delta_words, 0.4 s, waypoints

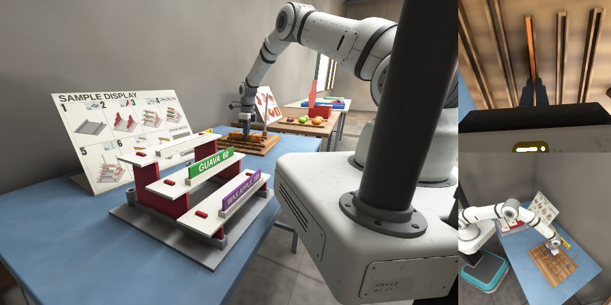R 89 259 1009, 0 100 0, 43 0 90, 4. Base. Camera 1100, 0 32 95, 100 -1 0

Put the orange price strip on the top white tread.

R up 35 near 1 tipaway 0 close 4 B500500500
